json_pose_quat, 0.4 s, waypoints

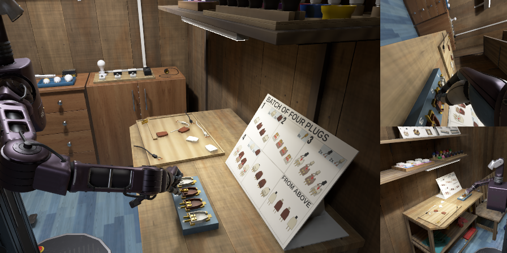R 481 -379 48, 56 4 -82, 17 97 16, 0, tips 13 34 105, 14 44 106, 6 37 59, -8 34 52, -18 33 47. Base. Camera 270 -1044 587, 33 85 -42, 93 -37 -2
{"arm": {"position": [0.481, -0.379, 0.048], "rotation": [0.292, 0.105, 0.949, 0.051], "gripper": 0.000, "thumb": [0.013, 0.034, 0.105], "index": [0.014, 0.044, 0.106], "middle": [0.006, 0.037, 0.059], "ring": [-0.008, 0.034, 0.052], "little": [-0.018, 0.033, 0.047]}, "base": [0.000, 0.000, 0.000]}

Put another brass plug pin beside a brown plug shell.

{"arm": {"position": [0.480, -0.379, 0.043], "rotation": [0.313, 0.106, 0.942, 0.063], "thumb": [0.013, 0.039, 0.104], "index": [0.015, 0.039, 0.104], "middle": [0.006, 0.037, 0.058], "little": [-0.018, 0.033, 0.048]}}
